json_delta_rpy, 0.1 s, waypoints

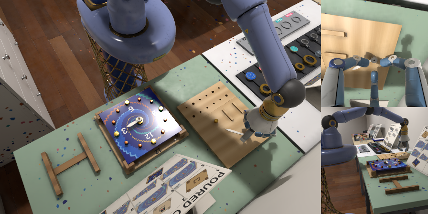R 657 133 41, 0 1 -100, 93 -38 0, 28, tips 0 -22 132, 19 11 132, -19 11 133. Base. Camera 721 -294 715, -41 29 -86, 55 83 1

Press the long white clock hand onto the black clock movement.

{"arm": {"position": {"x": -0.1, "y": 0.1, "z": -17.5}, "thumb": {"thumb_x": 0.0, "thumb_y": 0.7, "thumb_z": -1.0}, "index": {"index_x": -0.1, "index_y": -0.5, "index_z": -0.4}, "middle": {"middle_x": 0.1, "middle_y": 0.0, "middle_z": -0.4}}, "base": {"forward": -0.4, "left": 0.7, "turn_left": 0.0}}
